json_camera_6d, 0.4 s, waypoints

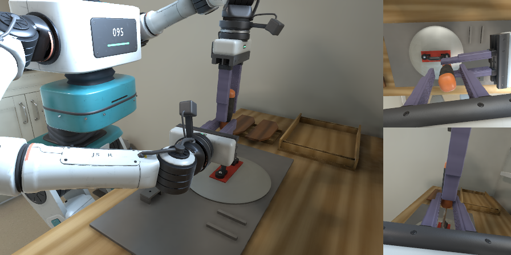R 82 -10 625, 42 -30 86, 90 20 -38, 27. L 84 -38 612, -5 92 39, -43 33 -84, 60. Base. Camera 416, 3 -92 -39
{"right": {"position": [0.082, -0.010, 0.625], "rotation": [0.056, -0.935, -0.351, 0.904, 0.196, -0.379], "gripper": 0.027}, "left": {"position": [0.084, -0.038, 0.612], "rotation": [0.900, 0.207, -0.384, -0.434, 0.331, -0.838], "gripper": 0.060}, "base": [0.000, 0.000, 0.000]}

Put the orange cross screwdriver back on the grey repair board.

{"right": {"position": [0.082, -0.010, 0.624], "rotation": [0.055, -0.935, -0.352, 0.904, 0.196, -0.379], "gripper": 0.001}, "left": {"position": [0.084, -0.056, 0.606], "rotation": [0.899, 0.208, -0.385, -0.435, 0.331, -0.837], "gripper": 0.060}, "base": [0.000, 0.000, 0.000]}
